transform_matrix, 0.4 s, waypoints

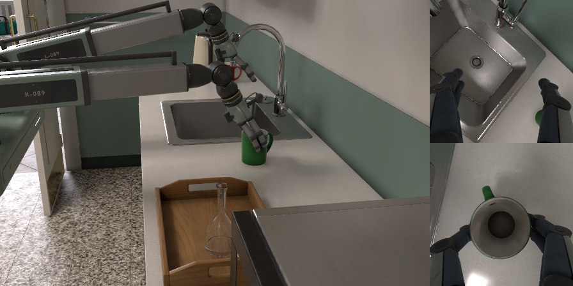R 811 -37 68, 46 8 -88, 17 -98 0, 70, tips 0 -46 145, 12 41 147, -12 42 147. L 812 256 197, 40 16 -90, 60 -79 13, 126, tips 0 75 145, 12 -73 147, -12 -74 147. Camera 479 -1337 582, 15 92 -36, 99 -16 1
right matrix: 0.871 0.172 0.460 0.811 0.155 -0.985 0.076 -0.037 0.466 0.005 -0.885 0.068; gripper: 0.070; thumb: 0.000 -0.046 0.145; index: 0.012 0.041 0.147; middle: -0.012 0.042 0.147
left matrix: 0.692 0.603 0.398 0.812 0.595 -0.788 0.159 0.256 0.409 0.127 -0.904 0.197; gripper: 0.126; thumb: 0.000 0.075 0.145; index: 0.012 -0.073 0.147; middle: -0.012 -0.074 0.147

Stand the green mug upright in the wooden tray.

right matrix: 0.871 0.174 0.459 0.809 0.157 -0.985 0.076 -0.041 0.465 0.006 -0.885 0.094; gripper: 0.055; thumb: 0.000 -0.014 0.139; index: 0.012 0.016 0.143; middle: -0.012 0.017 0.143
left matrix: 0.693 0.599 0.401 0.812 0.591 -0.791 0.161 0.256 0.413 0.125 -0.902 0.198; thumb: 0.000 0.075 0.146; index: 0.012 -0.074 0.147
